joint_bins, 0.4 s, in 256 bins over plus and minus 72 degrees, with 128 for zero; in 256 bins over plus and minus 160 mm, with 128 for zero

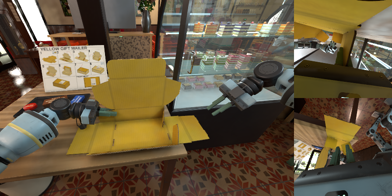R joints 128 61 -88 81 135 -80 77, 568 -300 112, -3 72 -69, -86 -37 -35, 18. L joints 96 33 -57 66 137 -65 98, 647 107 60, 3 -98 -21, 100 3 4, 2. Torso joints 268. Base. Camera 243 -8 407, 83 -7 -56, -9 -100 0

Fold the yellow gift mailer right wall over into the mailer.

120 132 120 124 137 132 153 41 124 128 136 127 136 125 123 0 129 128 128 128
